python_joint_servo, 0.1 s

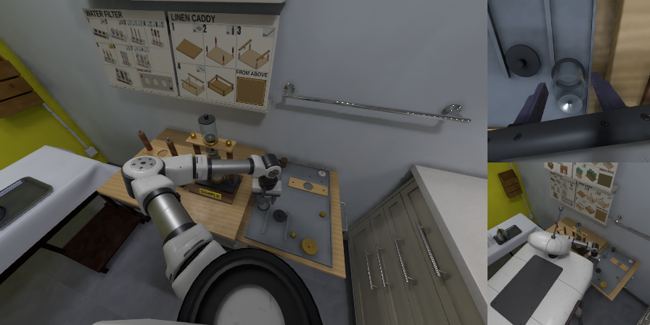R joints -53 89 106 125 99 78 110, 618 -58 41, -1 0 -100, 5 100 0, 65. Torso joints 681. Base. Head 4 47. Camera 250 6 672, 68 5 -73, 7 -100 0
arm.servo_j([-0.927, 1.559, 1.842, 2.179, 1.728, 1.356, 1.920])
arm.gripper.move(0.065)
torso.move(0.681)
base.move(0.000, 0.000, 0.000)
head.move(0.071, 0.820)

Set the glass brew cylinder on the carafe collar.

arm.servo_j([-0.926, 1.552, 1.852, 2.176, 1.741, 1.352, 1.919])
arm.gripper.move(0.061)
head.move(0.069, 0.819)
